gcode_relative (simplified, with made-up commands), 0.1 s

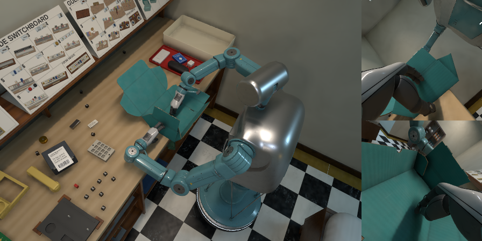R 530 -25 817, 12 8 -99, 1 100 8, 0, tips 12 53 120, 21 43 122, 9 57 126. L 511 160 847, -4 -71 -71, 4 70 -71, 64, tips 15 -7 124, 21 -85 126, 4 -87 126. Base. Camera 121 792 2017, 23 -53 -81, -86 -50 8

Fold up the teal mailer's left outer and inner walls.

T2 G91 G1 X0.0 Y0.0 Z0.0 A0.0 B0.0 C0.0 S67.7
T2 M100 (index) 0.0 -1.8 0.1
